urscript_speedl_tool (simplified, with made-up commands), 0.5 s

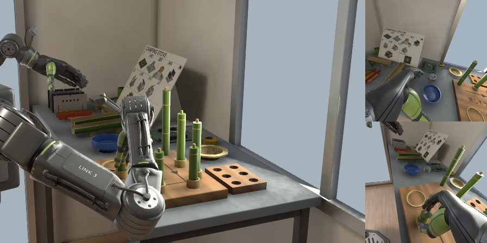R -156 503 1400, -35 93 12, 32 0 95, 34, tips 15 22 125, 23 71 126, 6 71 125, -10 40 66, -21 39 59. L -353 365 1697, 58 71 -40, -57 -1 -82, 96, tips 15 25 115, 21 -118 116, 4 -120 117, -13 -122 112, -28 -115 94. Base. Camera 582, 1 27 96, 100 -2 0

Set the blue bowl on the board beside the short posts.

right: speedl(in_tool([0.009, -0.005, -0.041, 0.00, 0.01, 0.01]), a=5)
right: rq_move(165)
right: set_thumb([0.000, 0.000, 0.000])
right: set_index([0.003, -0.001, 0.000])
right: set_middle([0.000, 0.000, 0.000])
right: set_ring([0.000, 0.000, 0.000])
right: set_little([0.000, 0.000, 0.000])
left: speedl(in_tool([-0.022, -0.061, 0.115, -0.14, -0.21, 0.16]), a=5)
left: rq_move(0)
left: set_thumb([0.000, 0.000, 0.000])
left: set_index([0.000, 0.000, 0.000])
left: set_middle([0.000, 0.000, 0.000])
left: set_ring([0.000, 0.000, 0.000])
left: set_little([0.000, 0.000, 0.000])
set_base([0.000, 0.000, 0.000])
